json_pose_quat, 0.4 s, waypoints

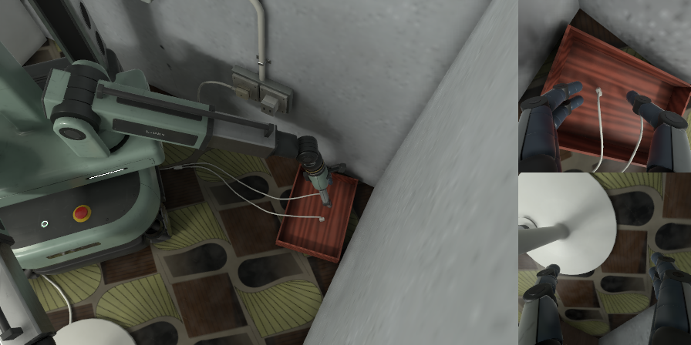R 627 32 193, 0 0 -100, 0 100 0, 126, tips 0 -75 146, 12 74 147, -12 74 147. L 281 740 81, 24 29 -93, 95 -27 16, 62, tips 0 40 145, 12 -39 146, -12 -39 146. Camera 679 419 1277, -40 10 -91, 29 96 -2
{"right": {"position": [0.627, 0.032, 0.193], "rotation": [0.000, 0.000, -1.000, 0.001], "gripper": 0.126, "thumb": [0.000, -0.075, 0.146], "index": [0.012, 0.074, 0.147], "middle": [-0.012, 0.074, 0.147]}, "left": {"position": [0.281, 0.740, 0.081], "rotation": [0.043, -0.774, -0.603, -0.187], "gripper": 0.062, "thumb": [0.000, 0.040, 0.145], "index": [0.012, -0.039, 0.146], "middle": [-0.012, -0.039, 0.146]}}

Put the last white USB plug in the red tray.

{"right": {"position": [0.627, 0.031, 0.193]}, "left": {"position": [0.285, 0.731, 0.164], "rotation": [0.043, -0.774, -0.604, -0.186], "gripper": 0.066, "thumb": [0.000, 0.042, 0.145], "index": [0.012, -0.041, 0.146], "middle": [-0.012, -0.041, 0.146]}}
